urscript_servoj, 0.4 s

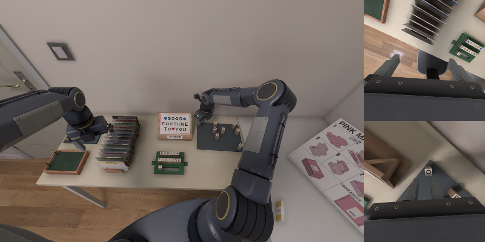R joints 33 51 26 81 -48 47 -8, 567 -335 70, 15 6 -99, 35 -93 0, 25. L joints -23 22 -11 98 -17 65 20, 445 165 276, 0 0 -100, 0 -100 0, 110. Torso joints 527. Base. Camera 46 -27 777, 61 -22 -76, -34 -94 0
servoj([0.5790, 0.8953, 0.4568, 1.4143, -0.8397, 0.8139, -0.1384]) # right
rq_move(197) # right
servoj([-0.3975, 0.3809, -0.1934, 1.7183, -0.2986, 1.1426, 0.3525]) # left
rq_move(0) # left
set_torso([0.527])
set_base([0.000, 0.000, 0.0000])

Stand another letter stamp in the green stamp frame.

servoj([0.5726, 0.9214, 0.4489, 1.3563, -0.8297, 0.8225, -0.1295]) # right
set_base([0.000, 0.000, 0.0002])
